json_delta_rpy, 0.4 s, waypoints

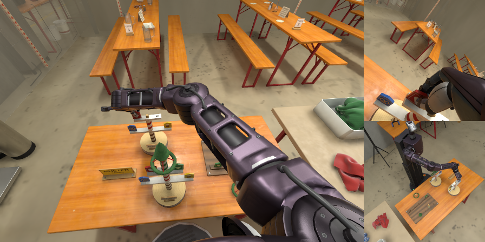R 646 11 279, 2 -3 -100, 95 -32 3, 1, tips 13 30 104, 20 44 105, 5 45 105, -9 36 47, -18 35 43. Base. Head -20 50. Camera 124 -27 796, 60 -22 -77, -34 -94 0

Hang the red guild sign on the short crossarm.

{"arm": {"position": {"x": 0.0, "y": 0.0, "z": -0.1}, "grip": 0.14, "thumb": {"thumb_x": -0.2, "thumb_y": -6.1, "thumb_z": 0.3}, "index": {"index_x": 0.1, "index_y": 5.7, "index_z": 0.2}, "middle": {"middle_x": 0.1, "middle_y": 5.7, "middle_z": 0.3}, "ring": {"ring_x": -0.1, "ring_y": 0.2, "ring_z": -0.1}, "little": {"little_x": 0.3, "little_y": 0.0, "little_z": -0.1}}, "base": {"forward": -0.1, "left": 0.0, "turn_left": 0.0}, "head": {"pan": -0.1, "tilt": 0.0}}
